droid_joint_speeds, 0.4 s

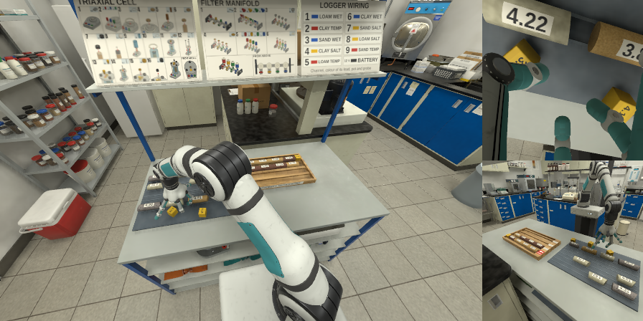R joints -40 41 88 0 52 168, 522 389 949, 0 0 -100, -62 -78 0, 53, tips 0 -34 146, 110 -35 132, 20 28 147, -20 28 147, -113 -37 129. Torso joints 711. Base. Camera 24 174 1663, 72 -14 -68, -18 -98 0

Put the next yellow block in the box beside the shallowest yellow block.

[-0.01, 0.01, -0.02, -0.01, 0.01, 0.01, 0.66, 0.000, 0.000, 0.000, 0.000, 0.000, 0.000, 0.000, 0.000, 0.000, 0.000, 0.000, 0.000, 0.000, 0.000, 0.000, 0.000, 0.000, 0.027, 0.000]
